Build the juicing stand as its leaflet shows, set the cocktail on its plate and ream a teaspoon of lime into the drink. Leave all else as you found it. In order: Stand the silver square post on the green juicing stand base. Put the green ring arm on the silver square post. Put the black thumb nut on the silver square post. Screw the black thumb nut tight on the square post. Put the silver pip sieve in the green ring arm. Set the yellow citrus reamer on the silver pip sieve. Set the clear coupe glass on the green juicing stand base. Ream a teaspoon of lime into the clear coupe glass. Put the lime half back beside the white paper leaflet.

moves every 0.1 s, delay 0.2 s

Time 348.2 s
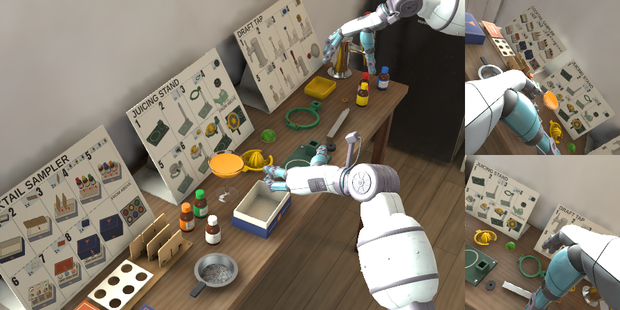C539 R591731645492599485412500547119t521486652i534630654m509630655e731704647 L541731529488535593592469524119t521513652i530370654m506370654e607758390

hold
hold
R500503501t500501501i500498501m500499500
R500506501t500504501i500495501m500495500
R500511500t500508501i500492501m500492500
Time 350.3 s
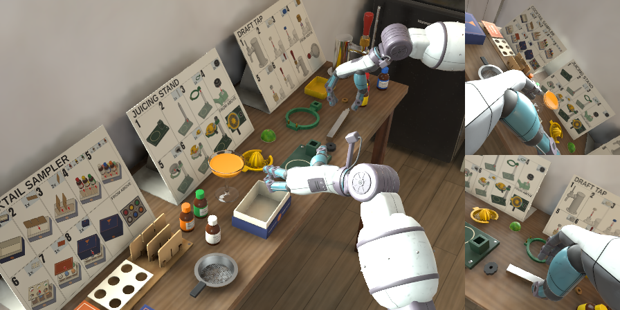C539 R592767645492599485412500547048t522524653i534592655m509592654e734720640 L541731529488535593592469524119t521513652i530370654m506370654e607758390

Rt500501500
hold
hold
R497508499
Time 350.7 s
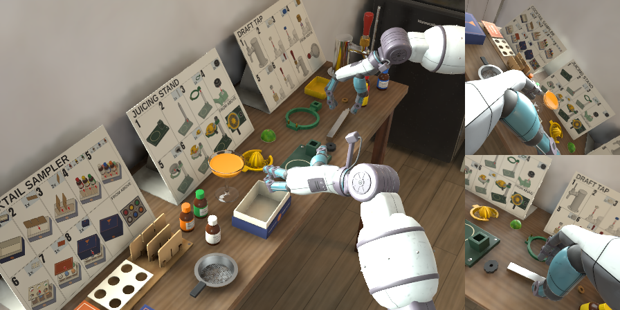C539 R592768645492599485412500547048t522524653i534592655m509592654e734721640 L541731529488535593592469524119t521513652i530370654m506370654e607758390

R494515498499500500500
R493523497
R492525497
R495526496
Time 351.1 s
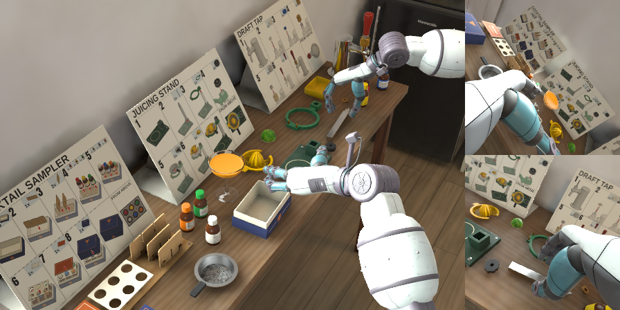C539 R590774644492598484412500547048t522524653i534592655m509592654e732725638 L541731529487535593592469524119t521514652i530370654m506370654e607758390

R497522497
R499519498
R499515499
R500509499
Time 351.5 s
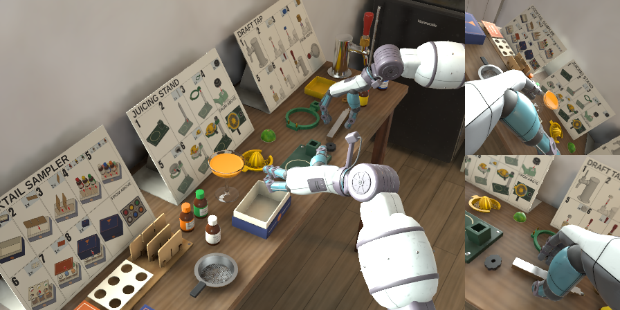C539 R588784643492598484412500547048t522524653i534592655m509592654e731730635 L541731529487535593592469524119t521513652i530370654m506370654e607758390

hold
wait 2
Rt500503500i500496500m500497500
Rt500507500i500492500m500493500
Rt500510500i500490500m500490500
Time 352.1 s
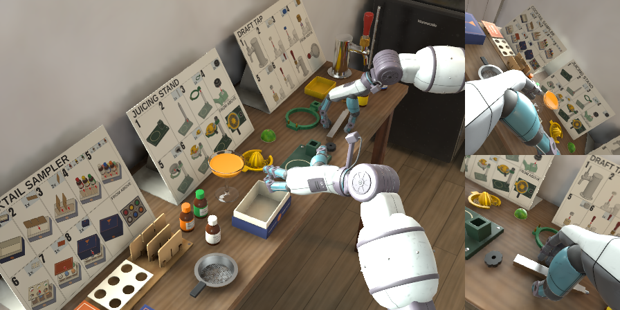C539 R588786643492598484412500547048t522524653i534592655m509592654e731732635 L541731529488535593592469524119t521513652i530370654m506370654e607758390

Rt500511500i500489500m500489500
Rt500511500i500489500m500489500
Rt500510500i500494500m500495500
Rt500503500i500499500m500495500
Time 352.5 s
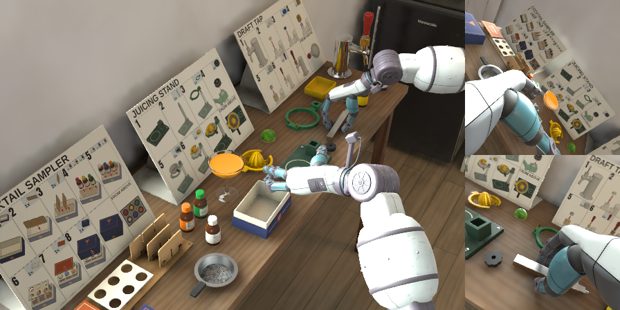C539 R588786643492598484412500547028t522533653i534581655m509582654e731732635 L541731529488535593592469524119t521513652i530370654m506370654e607758390

Rt500502499i500497499m500498499
Rt501511496i499492497m500494497
Rt502518494i498488497m500491496
Rt502518494i498490497
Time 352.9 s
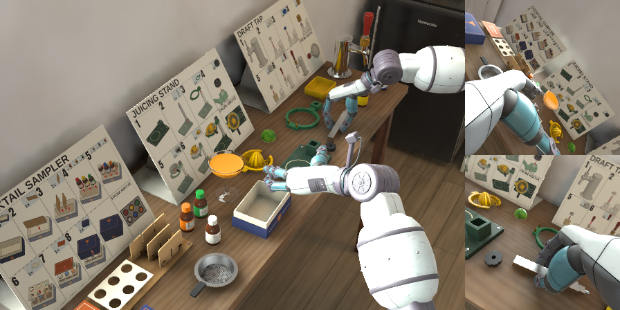C539 R588786643492598484412500547016t522539653i534575655m509576654e731732635 L541731529488535593592469524119t521514652i530370654m506370654e607758390

Rt502520494i498489497m499491497
hold
Rt501519494
Rt502518494
R500495500t501517495i499491497m500492497
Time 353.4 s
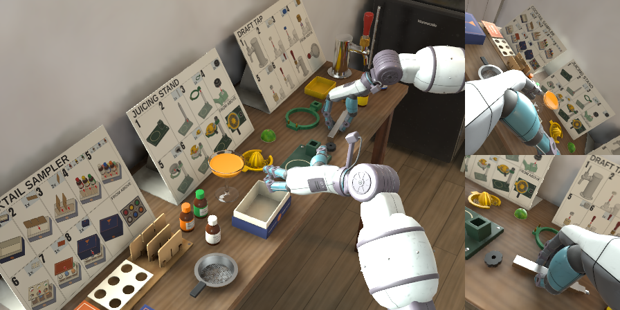C539 R588786643492598484412500547014t522540653i533574655m509575654e731732635 L541731529488535593592469524119t521513652i530370654m506370654e607758390

R500486500t501516495m500493497
R499478499502499501500t501515495
R500473498506496501500
R500474497511493502500t502515496i499492498
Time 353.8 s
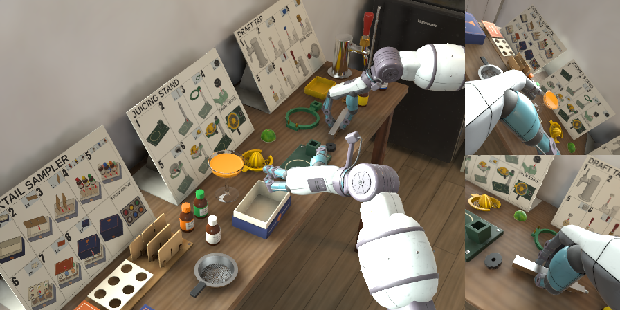C539 R588781642491598485412499547015t521540653i534574655m509576655e731730636 L541731529488535593592469524119t521513652i530370654m506370654e607758390

R499476496514490503500
R499481493515489504500
R498481492516489504500i498492497
R498482491516489504500
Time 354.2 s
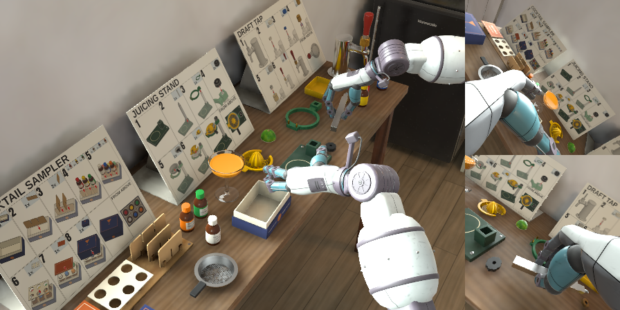C539 R587771641488599502407488534015t522539653i534574655m509575654e733724638 L541731529488535593592469524119t521513652i530370654m506370654e607758390

R497483490516489504500t502514496i498493497m499494497
R496484488516489504500
R494485486515489504500
R494487486516489504500t502515495m500493497
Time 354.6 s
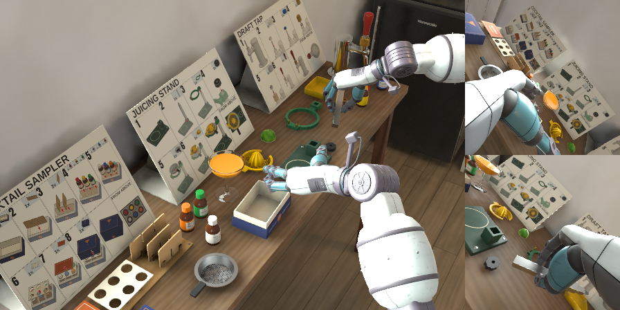C539 R586765639481596521404478517015t522539653i533574655m509575654e735721640 L541731529488535593592469524119t521514652i530370654m506370654e607758390

R494489485516489504500t502516495i499492497
R493490484516489504500i499491497
R493491484516489504500t501517495
R493492483516488504500m499492497
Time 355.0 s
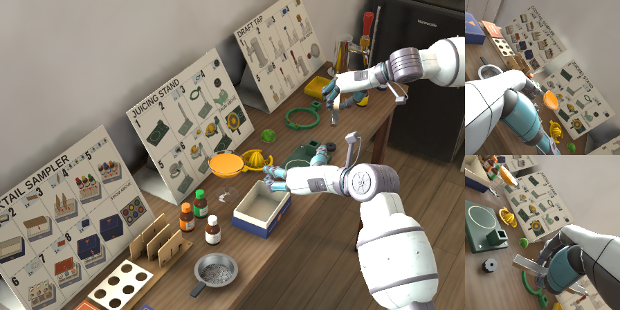C539 R583759633471588539405471495015t522540653i534575654m509575654e735720640 L541731529488535593592469524119t521513652i530370654m506370654e607758390

R492493483516488504500
R492495482516489504500
R492497482515489504500
R492498482515489504500
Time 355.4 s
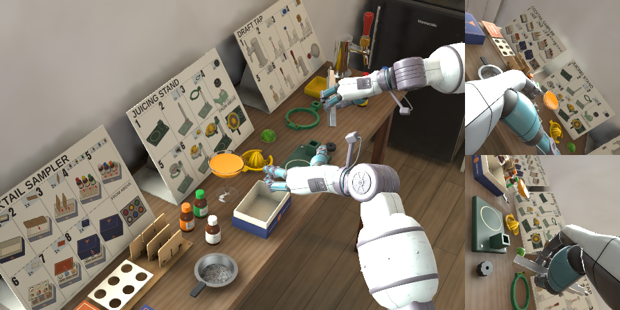C539 R579755627459575552409469472015t522540653i534574654m509575654e735722639 L541731529487535593592469524119t521513652i530370654m506370654e607758390

R492497483516489504500
R492499482516488504500
R491500483516488504500
R491502483516489504500
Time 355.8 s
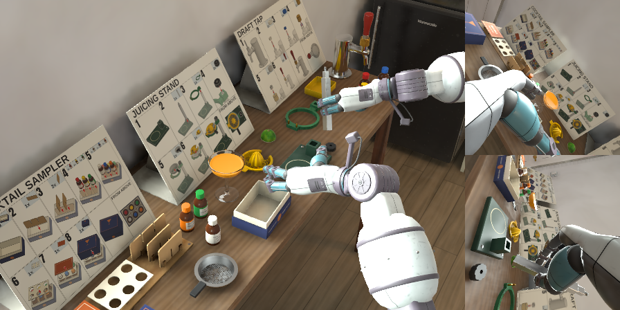C539 R575753620446559560417473451015t522540653i534574654m509575654e734725638 L541731529487535593592469524119t521513652i530370654m506370654e607758390

R491502483516489504500
R492503483516489504500
R492504484516488504500
R492506485515489503500
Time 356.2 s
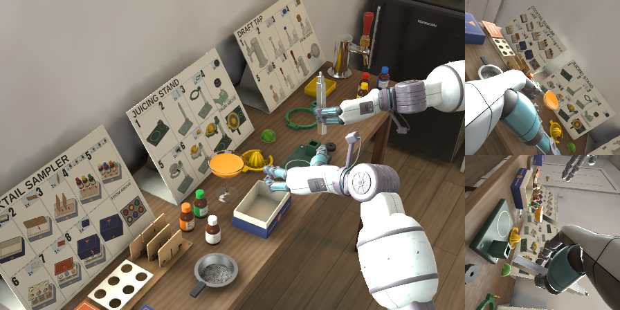C539 R571753613433540562428483433015t522540653i534574654m509575654e732728636 L541731529487535593592469524119t521513652i530370654m506370654e607758390

R493508487514490503500
R495508490511491503500
R496508494509493502500
R498506497506496501500
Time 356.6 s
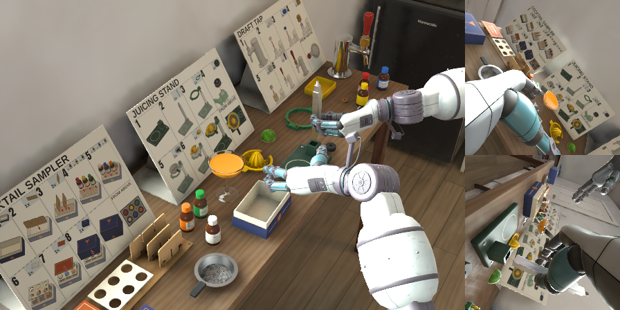C539 R567756606422523558439495421015t522540653i534574654m509575654e731731635 L541731529487535593592469524119t521513652i530370654m506370654e607758390

R500503498503498501500
hold
R500499500
hold
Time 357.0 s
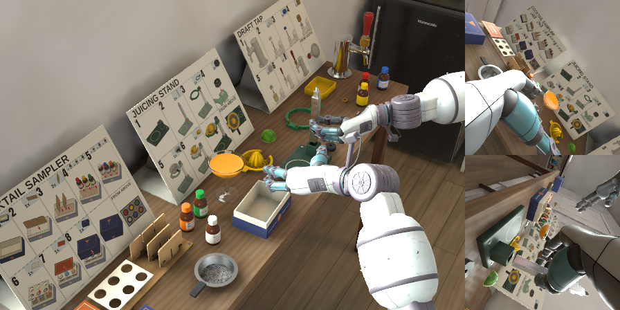C539 R566757605419518556444500417015t522540653i534574654m509575654e731732634 L541731529488535593592469524119t521513652i530370654m506370654e607758390

R500501500
R501503499500499501500
R502504499
R501505499
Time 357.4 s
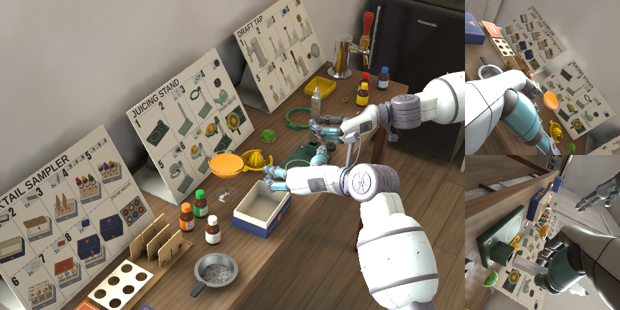C539 R566758605418517555444500417015t522540653i534574654m509575654e731733634 L541731529488535593592469524119t521513652i530370654m506370654e607758390

R500503500
R500503500
R500502500
R500502499
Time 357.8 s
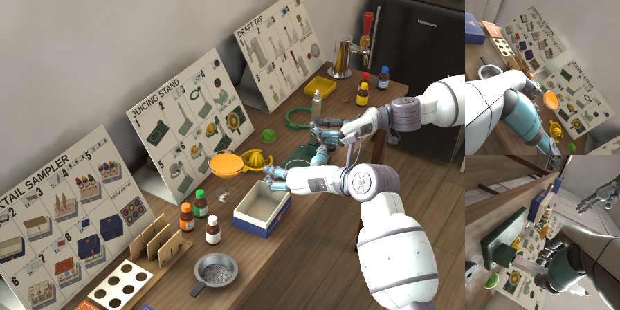C539 R566759605418517555444500417015t522540653i534574654m509575654e732734632 L541731529488535593592469524119t521513652i530370654m506370654e607758390

R500502499
R500503500
R500504500
R500506500
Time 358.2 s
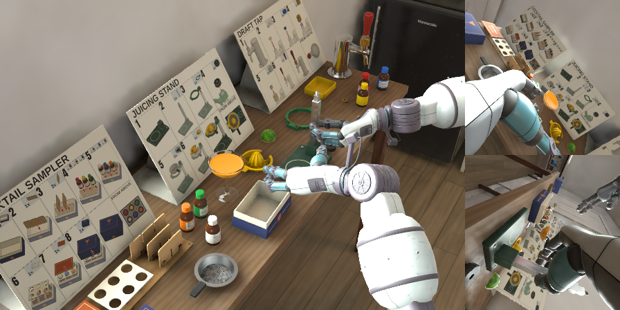C539 R566760604418517555444500417015t522540653i534574654m509575654e732735632 L541731529488535593592469524119t521513652i530370654m506370654e607758390

R500506500
R500505500
R500505500
R500506500
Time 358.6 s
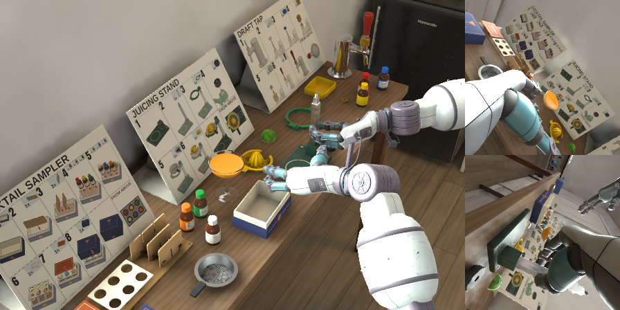C539 R566763604418517555444500417015t522540653i534574654m509575654e732737631 L541731529488535593592469524119t521513652i530370654m506370654e607758390

R500506500
R500506500
R500505500
R500505500
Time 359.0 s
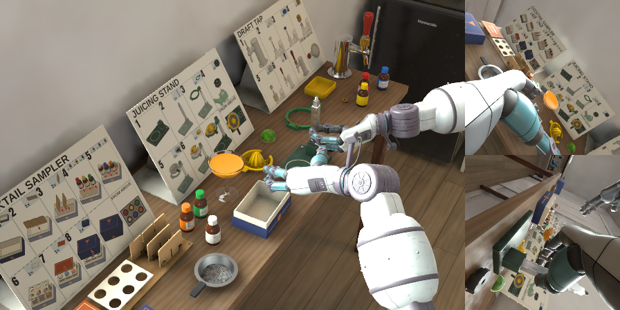C539 R567765605418517555444500417015t522540653i534574654m509575654e733739629 L541731529488535593592469524119t521513652i530370654m506370654e607758390

R499506500
R499506500
R500507500
R499508500
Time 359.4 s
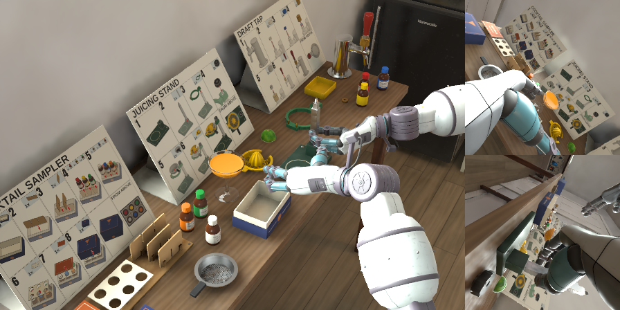C539 R567767604418517555444500417014t521539653i534574654m509575654e733740628 L541731529488535593592469524119t521514652i530370654m506370654e607758390

R499505500
R499505500
R499504500
R499503500
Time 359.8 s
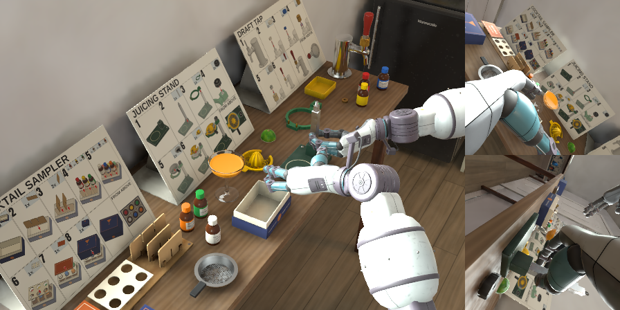C539 R567770604418517555444500417015t522539653i534574654m509574654e734742626 L541731529488535593592469524119t521513652i530370654m506370654e607758390

R499504500
R499504500t502517495i499493498
R499505500
hold
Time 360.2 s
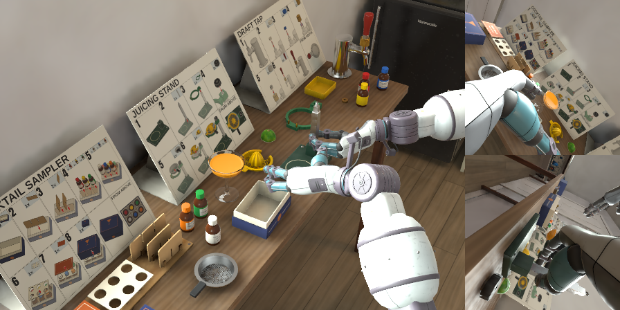C539 R567770604418517555444500417014t521539653i534574654m509574654e734743625 L541731529488535593592469524119t521513652i530370654m506370654e607758390

R499500500500500500500
hold
L499500500
hold
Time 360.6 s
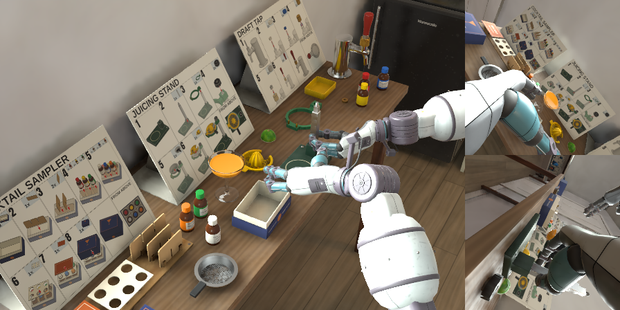C539 R567770604418516555444499417015t520539653i534574654m509574654e734744625 L541731529488535593592469524119t521513652i530370654m506370654e607758390

Rt504517495
hold
R500500500
hold
hold
